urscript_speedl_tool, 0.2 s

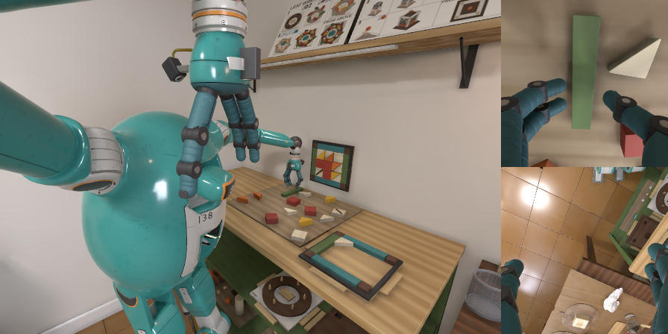R -33 83 292, 0 100 0, 39 0 92, 126, tips 0 -75 146, 12 74 147, -12 74 147. L 236 471 1243, -1 100 -1, 62 0 -79, 38, tips 0 28 146, 12 -27 147, -12 -27 147. Base. Camera 534, 0 28 96, 100 0 0

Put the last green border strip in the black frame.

speedl(in_tool([0.000, 0.000, 0.000, 0.00, 0.00, 0.00]), a=5) # right
rq_move(0) # right
set_thumb([0.000, 0.000, 0.000]) # right
set_index([0.000, 0.000, 0.000]) # right
set_middle([0.000, 0.000, 0.000]) # right
speedl(in_tool([0.008, -0.001, 0.086, 0.03, 0.04, 0.00]), a=5) # left
rq_move(179) # left
set_thumb([0.000, 0.000, 0.000]) # left
set_index([0.000, 0.000, 0.000]) # left
set_middle([0.000, 0.000, 0.000]) # left
set_base([0.000, 0.000, 0.00])
